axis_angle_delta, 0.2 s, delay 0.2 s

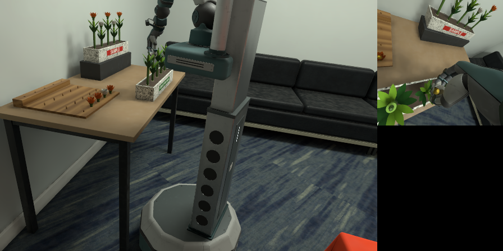R 454 -253 999, -21 15 -97, 79 -55 -26, 28, tips 15 23 124, 24 65 125, 6 68 125. Base. Camera -341 1052 1281, 34 -84 -43, -90 -42 11

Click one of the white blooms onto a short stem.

position: 0.0 0.0 -1.0; rotation: -0.89 0.35 -0.30 0.1; gripper: 1.1; thumb: 0.3 3.5 -1.4; index: -0.2 -1.6 -0.5; middle: 0.0 -1.9 -0.9
base: 0.0 0.0 0.0
